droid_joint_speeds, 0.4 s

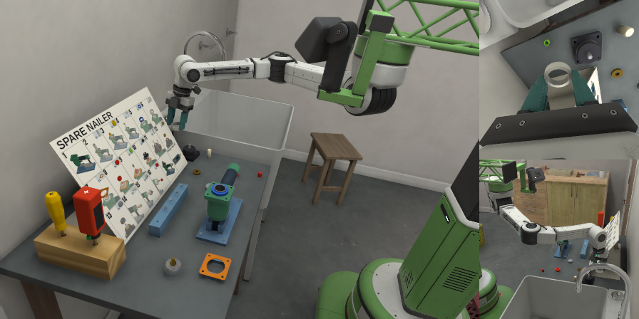R joints 46 85 -93 85 86 -77 -44, 959 -83 126, 11 11 -99, -99 13 -10, 44. Torso joints 408. Base. Camera 465 900 657, 19 -83 -52, -95 -29 11

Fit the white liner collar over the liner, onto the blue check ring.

[0.05, 0.13, 0.05, 0.25, 0.03, -0.16, -0.52, 0.64, 0.000, 0.000, 0.000, 0.000]
